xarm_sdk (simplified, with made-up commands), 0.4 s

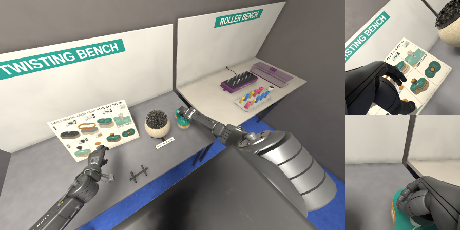R 579 -371 77, 36 36 -86, 74 -67 3, 0, tips 16 42 102, 18 53 103, 4 46 103, -10 60 100, -23 62 91. L 468 150 191, 43 -7 -90, -84 32 -43, 41, tips 12 -12 104, 20 -66 106, 5 -67 105, -8 -34 55, -18 -33 50. Base. Head -31 52. Camera 116 -39 790, 53 -32 -79, -52 -85 0
right.set_servo_cartesian([579.0, -370.9, 77.1, 177.7, -30.6, 48.9])
right.set_gripper_position(0)
right.move_thumb(15.8, 42.2, 101.9)
right.move_index(17.6, 53.4, 103.5)
right.move_middle(3.9, 46.5, 102.5)
right.move_ring(-10.0, 59.7, 99.5)
right.move_little(-22.9, 61.6, 90.7)
left.set_servo_cartesian([468.4, 149.7, 191.4, -154.6, 4.8, -108.7])
left.set_gripper_position(436)
left.move_thumb(12.4, -12.3, 104.3)
left.move_index(19.7, -65.9, 105.6)
left.move_middle(5.4, -66.7, 105.3)
left.move_ring(-8.0, -33.6, 55.3)
left.move_little(-17.7, -32.6, 50.1)
base.move(0.0, 0.0, 0.0)
head.move(-31.3, 52.0)

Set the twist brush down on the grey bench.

right.set_servo_cartesian([578.9, -370.1, 74.4, 178.0, -30.8, 48.8])
right.set_gripper_position(255)
right.move_thumb(12.4, 18.5, 103.6)
right.move_index(17.6, 68.9, 105.5)
right.move_middle(3.9, 62.7, 104.5)
right.move_ring(-10.2, 74.0, 101.6)
right.move_little(-24.1, 75.4, 91.7)
left.set_servo_cartesian([468.7, 149.6, 191.4, -154.6, 4.8, -108.7])
left.set_gripper_position(438)
left.move_index(19.7, -66.1, 105.6)
left.move_middle(4.9, -66.8, 105.2)
left.move_ring(-8.0, -33.7, 55.4)
left.move_little(-17.2, -32.7, 49.5)
head.move(-31.2, 52.0)
